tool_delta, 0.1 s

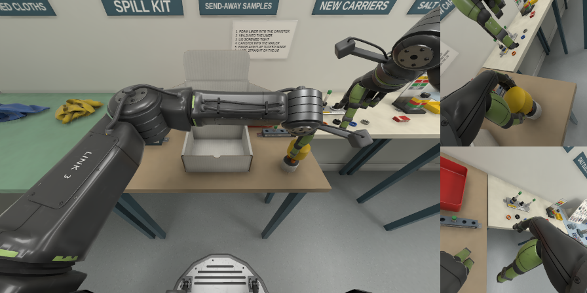R 351 246 362, 0 100 -1, 51 1 86, 96, tips 15 -12 123, 24 104 125, 6 105 126, -10 40 66, -22 39 59. L 239 336 320, 7 99 8, -64 11 -76, 50, tips 15 -14 124, 24 -80 125, 7 -78 125, -10 -43 56, -22 -42 51. Base. Head 0 46. Camera 1258, 0 72 69, 100 0 0

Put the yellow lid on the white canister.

Rt500501500i500502500m500501500r500500500l500500500 L499501501500500500485t501482497i499509499m500508498r500500500l501500500 E499500
